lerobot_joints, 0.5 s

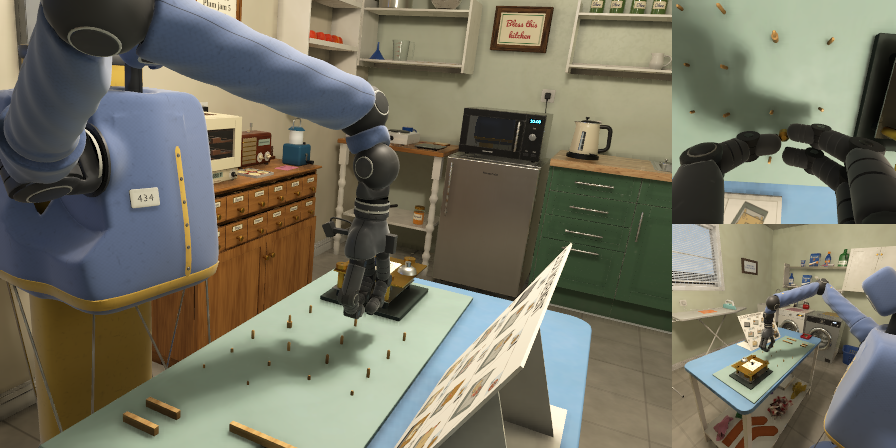R joints 122 20 -113 108 -71 25 78, 701 -7 69, 0 -1 -100, -13 99 -1, 3, tips 0 -15 159, 15 13 160, -15 9 159. Torso joints 455. Base. Camera 1141 -782 472, -53 81 -26, 82 57 8
{"j1.pos": 122.3, "j2.pos": 19.8, "j3.pos": -112.9, "j4.pos": 107.9, "j5.pos": -70.6, "j6.pos": 25.2, "j7.pos": 78.5, "grip.pos": 2, "thumb_x.pos": 0.0, "thumb_y.pos": -14.9, "thumb_z.pos": 158.7, "index_x.pos": 15.2, "index_y.pos": 12.8, "index_z.pos": 160.3, "middle_x.pos": -15.2, "middle_y.pos": 9.0, "middle_z.pos": 159.3, "t1.pos": 454.6, "forward.pos": 0.0, "left.pos": 0.0, "turn_left.pos": 0.0}

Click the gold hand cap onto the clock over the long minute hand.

{"j1.pos": 125.6, "j2.pos": 9.4, "j3.pos": -108.8, "j4.pos": 105.8, "j5.pos": -68.4, "j6.pos": 30.3, "j7.pos": 86.9, "grip.pos": 0, "thumb_x.pos": 0.0, "thumb_y.pos": -12.1, "thumb_z.pos": 157.1, "index_x.pos": 15.2, "index_y.pos": 9.5, "index_z.pos": 159.1, "middle_x.pos": -15.2, "middle_y.pos": 9.4, "middle_z.pos": 159.4, "t1.pos": 455.6, "forward.pos": -0.1, "left.pos": 0.0, "turn_left.pos": 0.0}
